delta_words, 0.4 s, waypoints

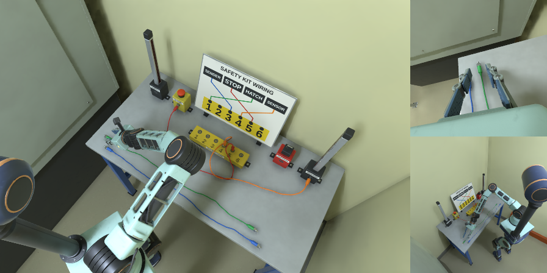R -416 1200 627, -62 68 39, 53 -1 85, 42. Base. Camera 2088, 1 89 46, 100 -1 0

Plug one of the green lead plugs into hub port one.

R left 20 down 43 away 13 tipaway 0 close 12 B500500500
